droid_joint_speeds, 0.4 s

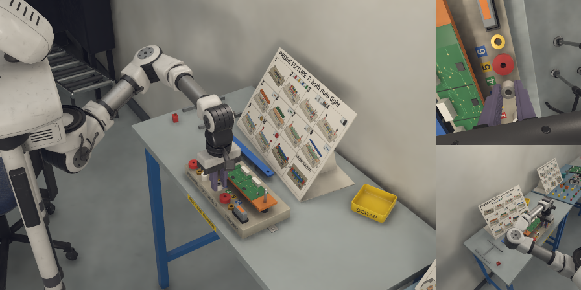R joints -35 109 80 117 69 90 -3, 612 -188 74, 0 0 -100, -99 -17 0, 19. Torso joints 535. Base. Camera 178 -1259 1097, 30 74 -61, 93 -37 0

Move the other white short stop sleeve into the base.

[0.00, -0.04, 0.07, 0.03, 0.07, -0.05, -0.02, 1.00, 0.000, 0.000, 0.000, 0.000]
